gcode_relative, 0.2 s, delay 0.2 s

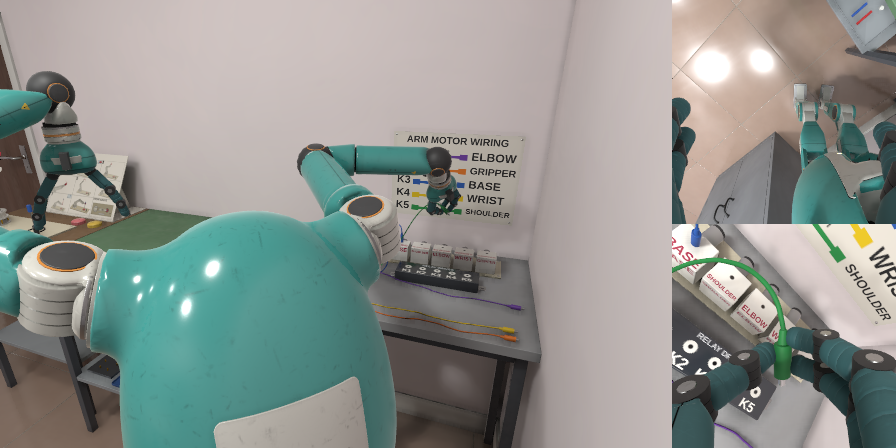R 356 -663 1057, 43 -52 -74, -9 -84 54, 6, tips 0 -13 145, 12 9 146, -12 10 146. L 366 244 1180, 0 0 -100, 0 -100 0, 126, tips 0 75 145, 12 -74 147, -12 -74 147. Base. Camera -541 104 1453, 85 -39 -36, -42 -91 -1

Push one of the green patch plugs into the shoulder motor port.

T1 G91 G1 X20.9 Y-0.1 Z0.5 A-1.6 B-5.8 C-4.8 S0.0
